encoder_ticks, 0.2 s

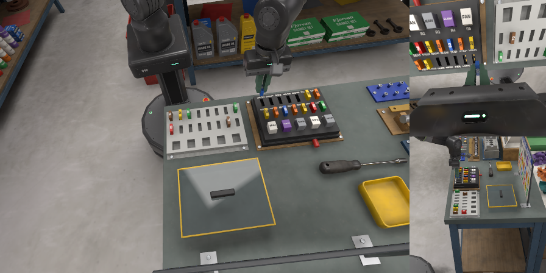R joints -40 42 78 0 60 47, 515 296 105, 0 -1 -100, -12 -99 1, 8. Torso joints 471. Base. Camera 926 81 588, -52 3 -86, 21 97 -9
1593,2525,2934,2044,2735,2586,8,471,0,0,2048

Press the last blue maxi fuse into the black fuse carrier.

1554,2569,2853,2046,2769,2622,0,471,0,0,2048
